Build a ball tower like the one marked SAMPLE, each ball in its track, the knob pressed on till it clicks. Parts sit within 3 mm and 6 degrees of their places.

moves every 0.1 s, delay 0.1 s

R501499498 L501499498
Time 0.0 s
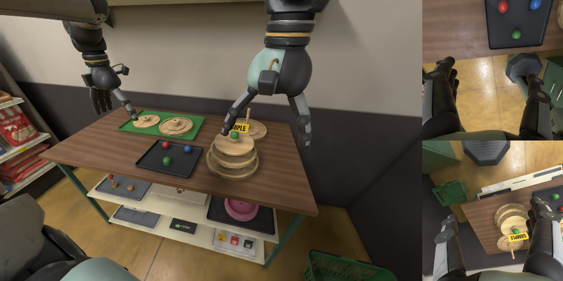C537 R528544315500600499409500541126t500425645i523574647m500574647r477574647e563479245 L420560369500600499591500460126t500576645i523426647m500426647r477426647e413487292

R501497498 L500496498
R500492499e499493502 L500490499e501492502
R500484499e500484502 L501483499e500484502
R501477498e498479501 L501477498e501479502
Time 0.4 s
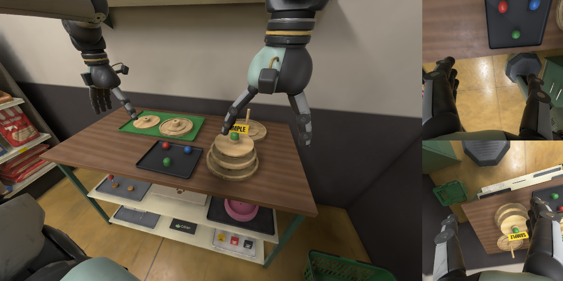C537 R528543315500600499409500541126t500425645i523574647m500574647r477574647e563480245 L420559369500600499591500460126t500576645i523426647m500426647r477426647e414488292

R501473498e494478499 L500472498e505478501
R500474498e494479499 L500473499e505478502
R500478498e498480501 L501478499e501480502
R501480499e499480502 L501480499e500480502
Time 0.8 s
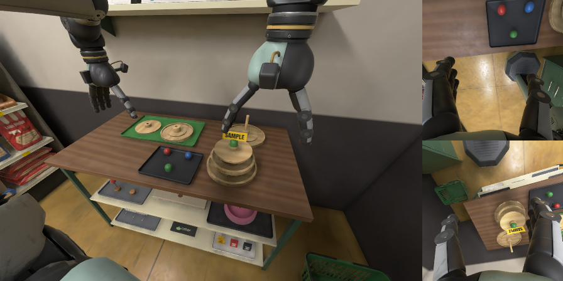C537 R528542315500600500409500541126t500425645i523574647m500574647r477574647e562480244 L420557369500600499591500460126t500576645i523426647m500426647r477426647e415487292

R501480499e500480502 L501480498e500480502
R501478498e499480501 L501478498e501480502
R501479498e499480501 L501478498e501480502
R500483498e502481503 L501482498e498481502
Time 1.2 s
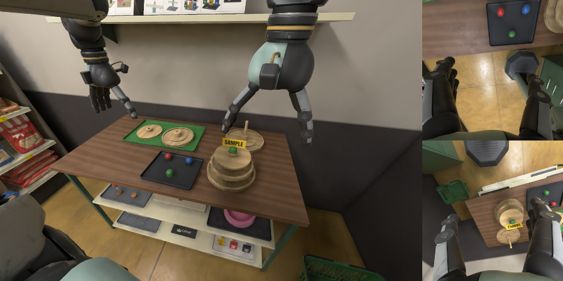C537 R528542315500600499409500541126t500425645i523574647m500574647r477574647e562480244 L420558369500600499591500460126t500576645i523426647m500426647r477426647e414488292

R500490498e505487505 L500489498e496487503
L500496499
hold
hold
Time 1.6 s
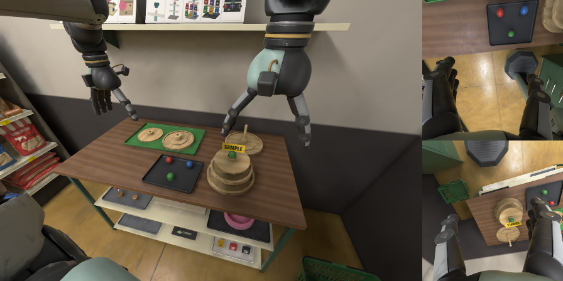C537 R528544315500600499409500541126t500425645i523574647m500574647r477574647e564479245 L420560369500600499591499459126t500576645i523426647m500426647r477426647e413487292

hold
hold
R501499498 L495505492500496500500t500496500i500504500m500504500r500504500e493501495
L488514485500492500500t500493500i500507500m500507500r500507500e483503487
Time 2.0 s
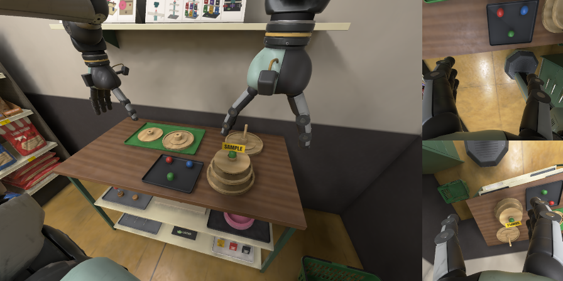C537 R528544314500600499409500541126t500425645i523574647m500574647r477574647e563479245 L420560368500600499592500460126t500576645i523426647m500426647r477426647e413487292

L479523476501488500500t500490500i500509500m500509500r500509500e470509482
L473529470501485500500t500490500i500510500m500510500r500510500
L471532467500483500500t500491500i500510500m500510500r500510500e464517476
L472533468500483501500t500492500i500511500m500511500r500511500e472514475
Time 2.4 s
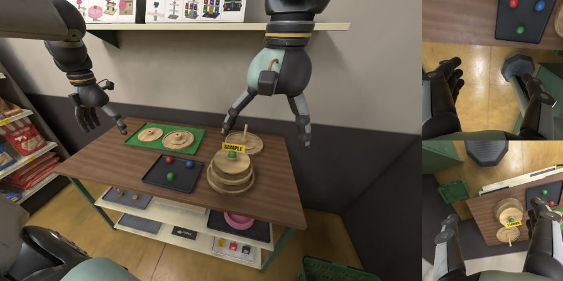C537 R528544315500600499409500541126t500425645i523574647m500574647r477574647e564479245 L410572358501600500598499479108t500564645i523438647m500438647r477438647e400491284

L473533468500483501500t500494500i500511500m500511500r500511500e472516475
L473533467500483500500t500494500i500511500m500511500r500511500e472520475
L472533467500483500500t500493500i500511500m500511500r500511500
L471533467500483501500t500492499i500511500m500511500r500511500
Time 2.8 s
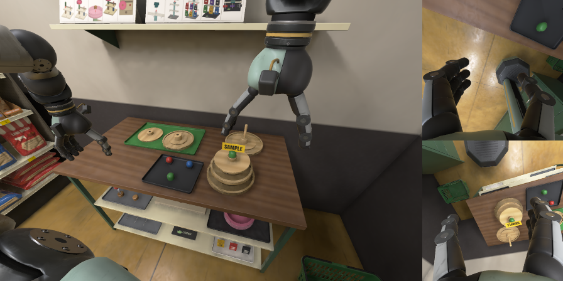C537 R528544315500600499409500541126t500425645i523574647m500574647r477574647e564479245 L397587344501600500600499506088t500557646i523452647m500452647r477452647e387499272

L471533468500483501500t500491499i500511500m500511500r500511500
L471532468500483501500t500491500i500505500m500505500r500505500
L471532467500483501500t500490500i500505500m500505500r500505500e486518474
L472533467500483501500t500490500i500504500m500504500r500504500e487518474
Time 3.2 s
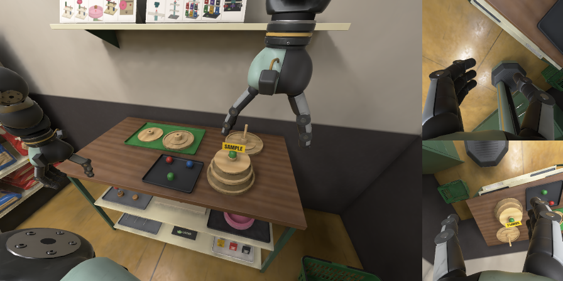C537 R528544315500600499409500541126t500425645i523574647m500574647r477574647e564479245 L385602330500600500595500532068t500548645i523462647m500462647r477462647e379507260

L472532468500483500500t500490500
L473531469500483500500t500498500
L479523476500488501500t500491499i500507499m500507499r500507499
L486516483500492501500t500498500i500501500m500501500r500501500
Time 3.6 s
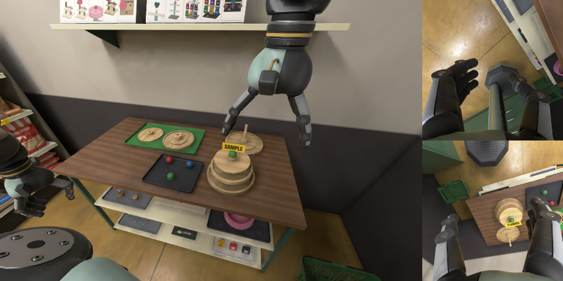C537 R528544315500600499409500541126t500425645i523574647m500574647r477574647e564479246 L373617316500600499584500554056t500539645i523466647m500466647r477466647e375514249

L493508491501495501500t500496500i500501500m500501500r500501500
Lt500499500i500498500m500498500r500498500
L501498499500500500500i500498500m500498500r500498500
hold
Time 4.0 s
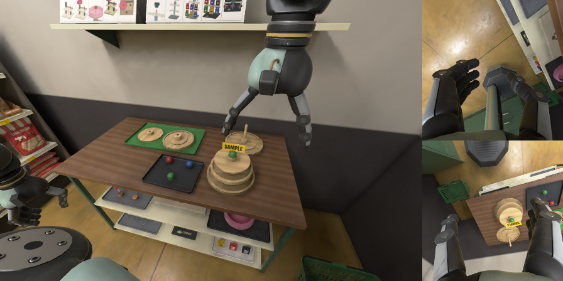C537 R528544315500600499409500541126t500425645i523574647m500574647r477574647e564479246 L370620314500600500581500559051t500535645i523467647m500467647r477467647e375515246

hold
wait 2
L500498498
hold
L501498498
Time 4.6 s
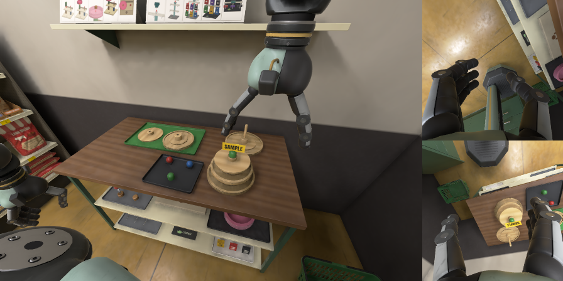C537 R528544315500600499409500541126t500425645i523574647m500574647r477574647e564479245 L370620313500600500581500559051t500535645i523466647m500466647r477466647e375515246

hold
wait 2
B502501497
B506503487
B513506473
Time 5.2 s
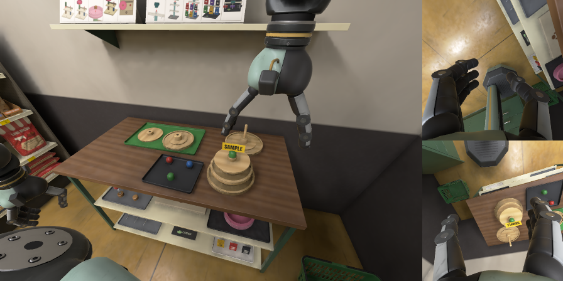C537 R528544315500600499409500541126t500425645i523574647m500574647r477574647e564479246 L370619313500600500581500559051t500535645i523466647m500466647r477466647e375515246

B520509458
B525512447
B530513438
B533514432
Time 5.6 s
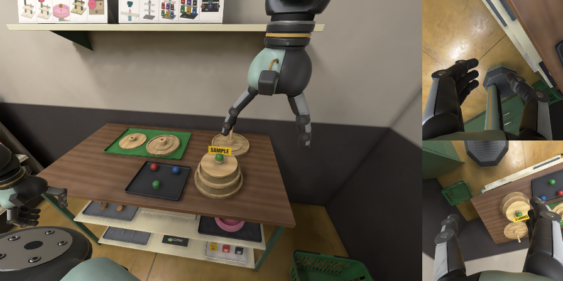C537 R528544315500600500409500541126t500425645i523574647m500574647r477574647e564479246 L370619314500600500581500559051t500535645i523466647m500466647r477466647e375515247

B534514430
B533514430
B533514431
B529513438
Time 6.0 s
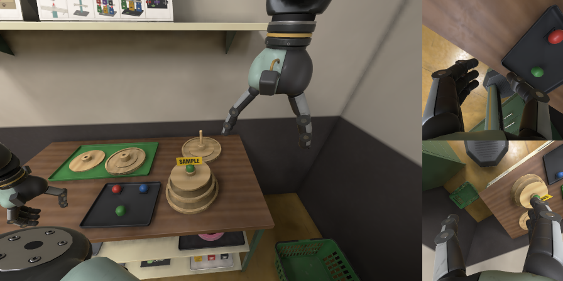C537 R529544315500600499409500541126t500425645i523574647m500574647r477574647e564479245 L370619313500600500581500559051t500535645i523466647m500466647r477466647e375515246

B525511448
B519509459
B513506472
B506503486
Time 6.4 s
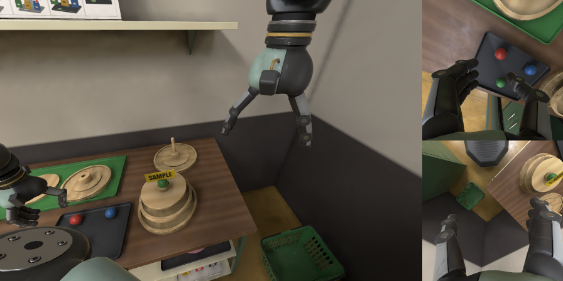C537 R528544314500600499409500541126t500425645i523574647m500574647r477574647e564479244 L370619313500600500581500559051t500535645i523466647m500466647r477466647e375514245

hold
hold
hold
hold
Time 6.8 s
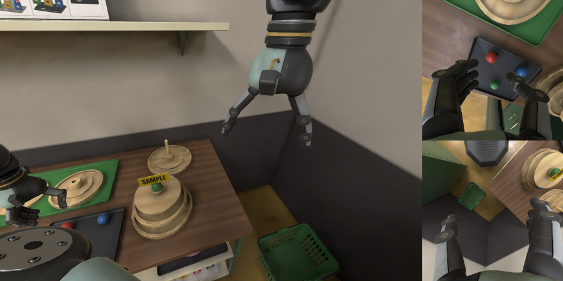C537 R528544314500600500409500541126t500425645i523574647m500574647r477574647e564479245 L370619313500600500581500559051t500535645i523466647m500466647r477466647e375514246

hold
hold
hold
hold
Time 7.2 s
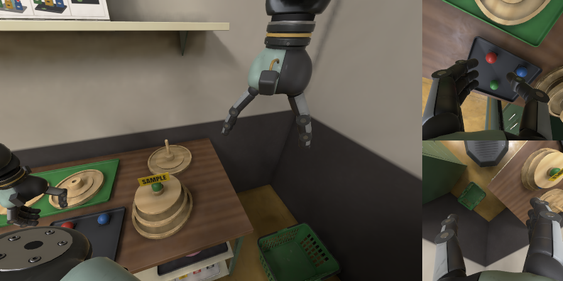C537 R528544315500600499409500541126t500425645i523574647m500574647r477574647e564479245 L370619313500600500581500559051t500535645i523466647m500466647r477466647e375515246

L500505499
L500513499
L500520499
L501522499
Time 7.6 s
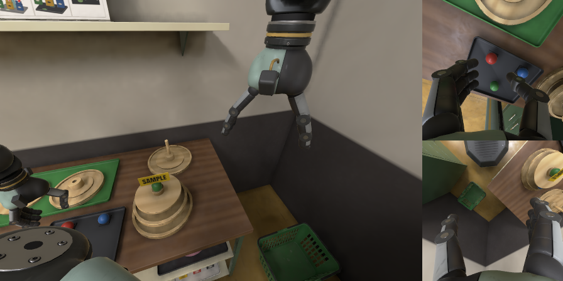C537 R528544315500600499409500541126t500425645i523574647m500574647r477574647e564479246 L370622313500600500581500559051t500535645i523466647m500466647r477466647e374516247

L500519499
L500514498
L500506498
hold
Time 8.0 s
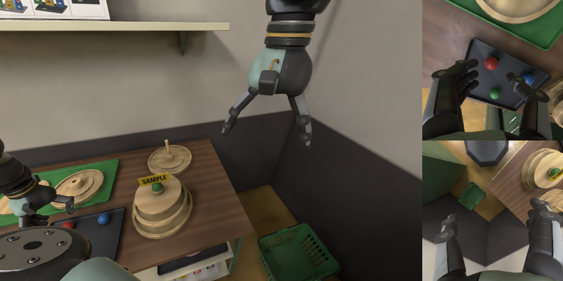C537 R528544315500600499409500541126t500425645i523574647m500574647r477574647e564479245 L370631313500600500581500559051t500535645i523466647m500466647r477466647e372519250

hold
L501508499
L501517498
L501523498500501499500
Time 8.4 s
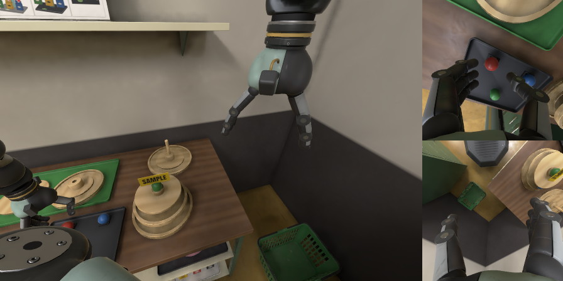C537 R528544315500600499409500541126t500425645i523574647m500574647r477574647e564479246 L370633313500600500581500559051t500535645i523466647m500466647r477466647e372520251

L501525499e493514508
L501521499
L501514499
L501506498
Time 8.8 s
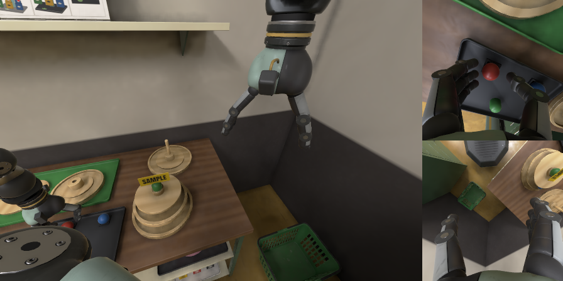C537 R528544315500600499409500541126t500425645i523574647m500574647r477574647e564479245 L370643313501600500581499558051t500535645i523466647m500466647r477466647e370525254

L500501498
L500499499
hold
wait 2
Lt500496500i500504500m500504500r500504500
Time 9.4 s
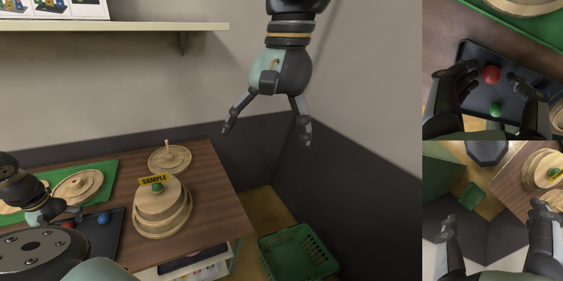C537 R528544315500600499409500541126t500425645i523574647m500574647r477574647e564479245 L370645313501600500581500558051t500535645i523466647m500466647r477466647e369526255

Lt500493500i500507500m500507500r500507500
Lt500490500i500510500m500510500r500510500
Lt500498500i500501500m500501500r500501500
Lt500494499i500503500m500503500r500503500
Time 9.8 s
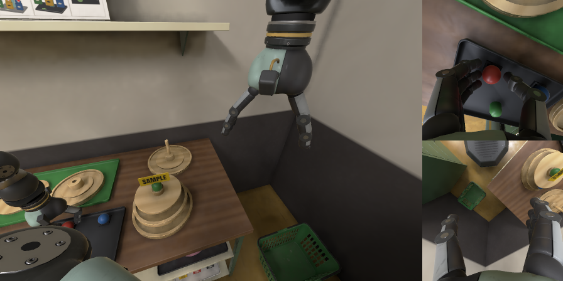C537 R528544315500600499409500541126t500425645i523574647m500574647r477574647e564479245 L370645313501600500581500558038t500529645i523473647m500473647r477473647e369526255

Lt500491498i500505499m500505499r500505499
Lt500488497i500507499m500507499r500507499
Li500505499r500505499
Lt500491498i500504499m500509498r500504499
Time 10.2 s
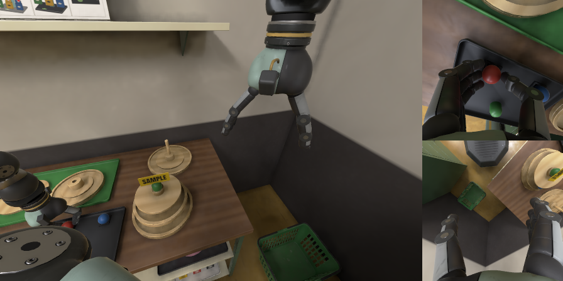C537 R528544315500600499409500541126t500425645i523574647m500574647r477574647e564479245 L370645313501600500581500558032t500523644i523478646m500473647r477478646e369526255

Li500504499m500511497r500504499
L501493499
L501483499m500512497
L507477505t500493498i500501500r500501500
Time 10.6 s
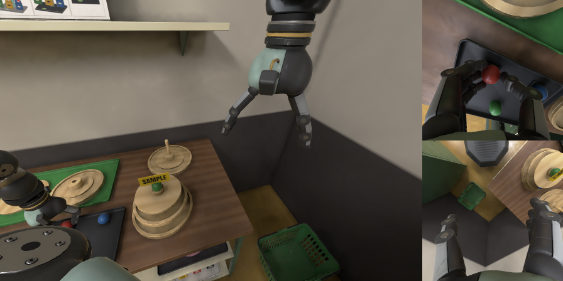C537 R528544315500600499409500541126t500425645i523574647m500574647r477574647e564479245 L370643313501600500581500558031t500522644i523482645m500473647r477482645e369525254

L519477517t500494498m500510498
L529481529m500509498
L535488535500500500500t500495499i500499501r500499501e495514529
L538493538t500496499e494520535
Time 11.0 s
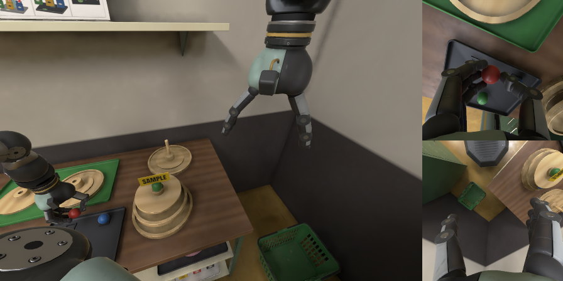C537 R528544315500600499409500541126t500425645i523574647m500574647r477574647e564479246 L379635323500600500581500558031t500522644i523482645m500473647r477482645e370524258

L538496538m500509498e496523540
L537497537t500497499i500499500m500508498r500499500e499524543
L538497537e504521545
L537498536501499500500t500498500i500499500m500507499r500499500e509517545
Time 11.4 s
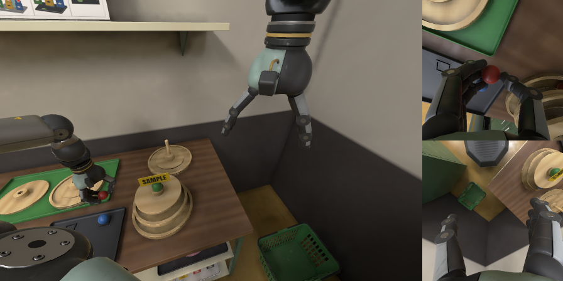C537 R528544315500600499409500541126t500425645i523574647m500574647r477574647e564479245 L396633340500600500581500558032t500522644i523481646m500473647r477481646e368533275

L538500537m500509498e510529546
L531500531t500496499e509536539
L519499518500500500500m500508498e506526523
L511498510m500507499e505514514
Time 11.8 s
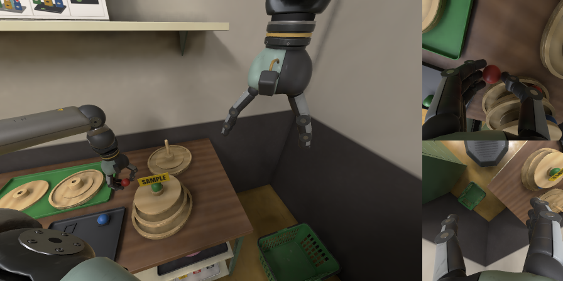C537 R528544315500600499409500541126t500425645i523574647m500574647r477574647e564479245 L409634354500600500581500559032t500524645i523481646m500474647r477481646e372545293

L508498507e504508511
L508498507e505504511
L508499508t500496499m500507498e506499511
L509500508e507493510
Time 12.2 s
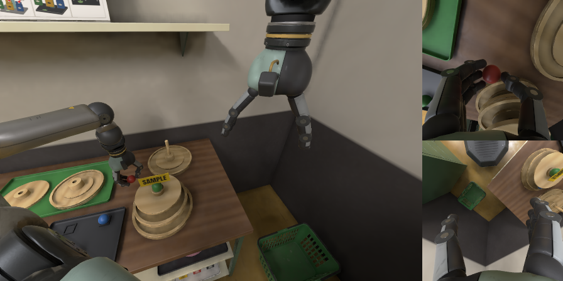C537 R528544315500600500409500541126t500425645i523574647m500574647r477574647e564479245 L413634359500600500581500559032t500523645i523480646m500474647r477480646e374549299

L509499508t500497499e509483510
L511498509e512476512
L519498517t500496499e525461522
L528501527t500495499e537459532
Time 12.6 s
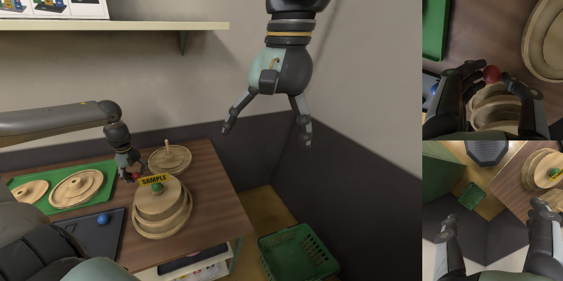C537 R528544315500600499409500541126t500425645i523574647m500574647r477574647e564479245 L418634363500600500581500559032t500524645i523480646m500474647r477480646e379542304

L534503533
L536506535
L530509530
L521513521
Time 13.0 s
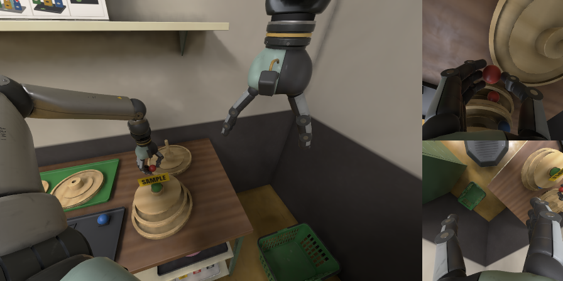C537 R528544315500600499409500541126t500425645i523574647m500574647r477574647e563479245 L432636378499600500581501559032t500524645i523480646m500474647r477480646e396528319

L510514510
L503513502
L500508499t500496499
L500503499
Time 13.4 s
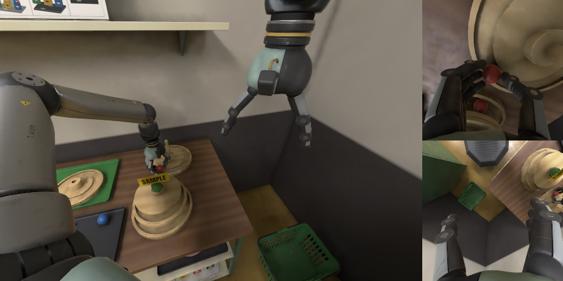C537 R528544314500600499409500541126t500425645i523574647m500574647r477574647e563479245 L436643382499600500581501559032t500524645i523480646m500474647r477480646e405530326

Lm500506499
hold
hold
Lt500498499m500503499
L500498498t500501500m500501500
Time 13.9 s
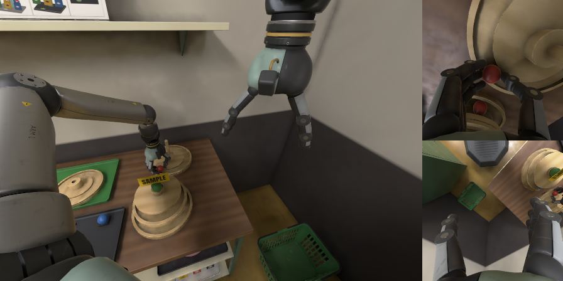C537 R528544314500600499409500541126t500425645i523574647m500574647r477574647e564479245 L436643382500600500581500559032t500524645i523480646m500474647r477480646e405531326

L501497498i500499500m500499500r500499500
L501497499t500501500
L500492499t500501500i500498500m500499500r500498500
L500484499t500502500i500497500m500498500r500497500
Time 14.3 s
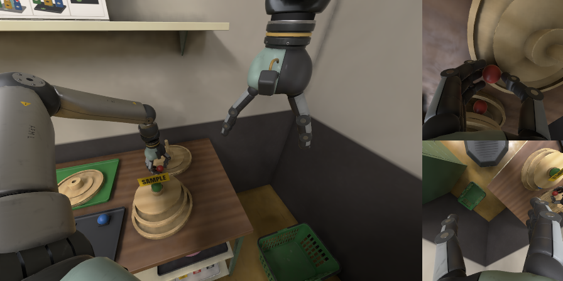C537 R528544314500600499409500541126t500425645i523574647m500574647r477574647e564479245 L436643382500600500581500559035t500525645i523480646m500473647r477480646e405530326

L490479495501502500500t500505500i500493500m500495500r500493500
L474477489503505501500t500508500i500490500m500493499r500490500
L461480485504507501500t500511500i500488501m500491499r500488501
L455486483503508502500t500512500i500488501m500490500r500488501e463509470
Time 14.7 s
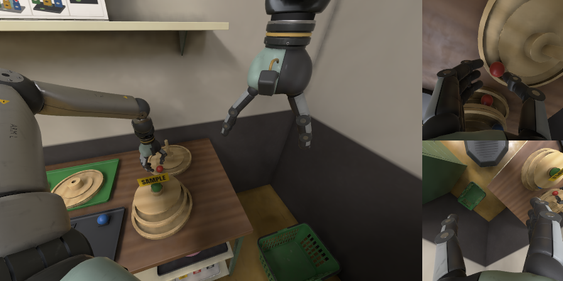C537 R528544314500600499409500541126t500425645i523574647m500574647r477574647e563479245 L430635380499600503583499556043t500529645i523473646m500469647r477473646e398527320

L456492483503507502500t500510500i500490501m500492500r500490501e465516471
L462495486503506502500i500494500m500496500r500494500e470518473
L466495487502506502500m500499500e474523476
L469496488502505502500e479520478
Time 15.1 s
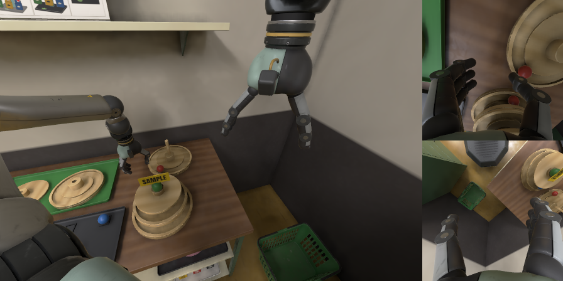C537 R528544315500600499409500541126t500425645i523574647m500574647r477574647e564479245 L412631374499600508589498546064t500540645i523461647m500459647r477461647e383533306

L472497489502505502500i500499500r500499500e487502480
L473497489502505502500e494485482
L471496488503505502500e496478480
L463497485503506502500e496476476
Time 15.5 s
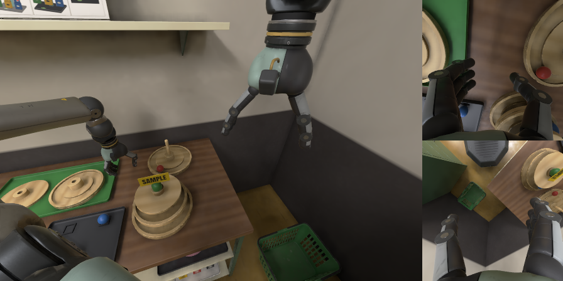C537 R528544315500600499409500541126t500425645i523574647m500574647r477574647e564479245 L400630370498599511592498539065t500542645i523460647m500459647r477460647e376535296

L455497483503507502500
L451497481504508501500
L451497481504508501500
L452497482504508502500
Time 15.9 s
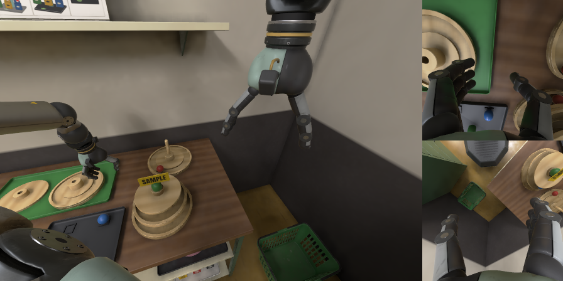C537 R528544315500600499409500541126t500425645i523574647m500574647r477574647e564479245 L381629363497599517596498529065t500542645i523460647m500459647r477460647e374524284

L453497483504508502500
R501500499 L453496483504508502500
L456496483503507502500
L466497487503505501500
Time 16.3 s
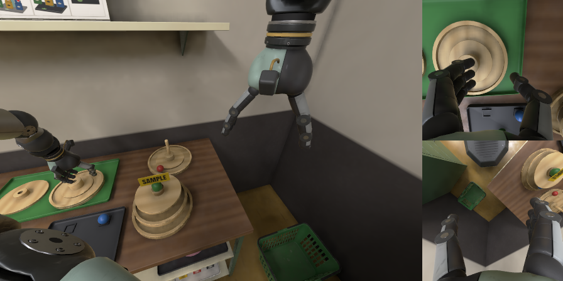C537 R528544315500600499409500541126t500425645i523574647m500574647r477574647e564479245 L360628356497597523599499516065t500542645i523460647m500459647r477460647e374519275

L479498491502503501500
L490499495501502501500
hold
hold
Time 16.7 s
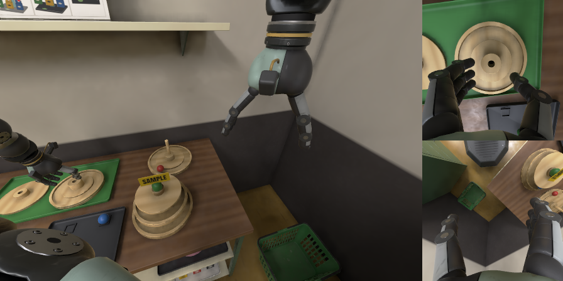C537 R528544315500600499409500541126t500425645i523574647m500574647r477574647e564479245 L349628352498597526599500510065t500542645i523460647m500459647r477460647e374517272

hold
L500507501
L499516504
L500522506
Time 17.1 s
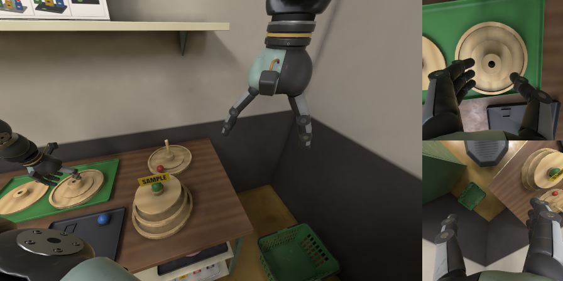C537 R528544315500600499409500541126t500425645i523574647m500574647r477574647e564479246 L349629353497597526599500510065t500542645i523460647m500459647r477460647e374518273

L500522506
L500519504
L500513502
L500506500
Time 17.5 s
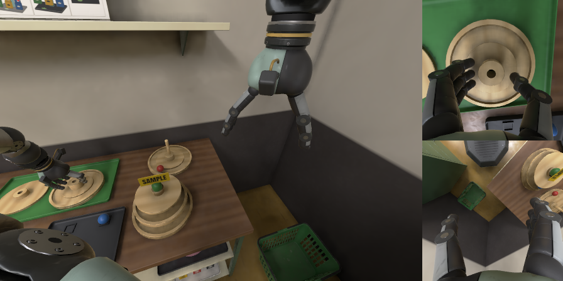C537 R528544315500600499409500541126t500425645i523574647m500574647r477574647e564479245 L349639356498597526599500510065t500542645i523460647m500459647r477460647e372524277

L500501499
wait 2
Lt500498500i500502500m500502500r500502500
Lt500495500i500505500m500505500r500505500
Lt500491500i500508500m500508500r500508500
